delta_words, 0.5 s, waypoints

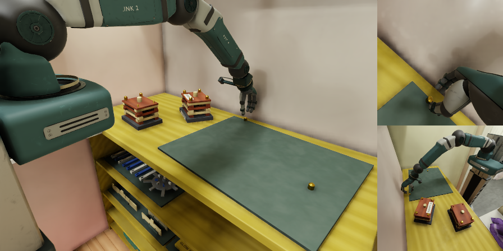R 257 366 938, 0 100 0, 72 0 70, 34, tips 15 23 124, 24 72 125, 6 71 125. Base. Camera 424, 0 42 91, 100 1 0

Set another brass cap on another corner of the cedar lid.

R down 18 away 1 tipaway 0 open 1t500500500m500500500 B500500500
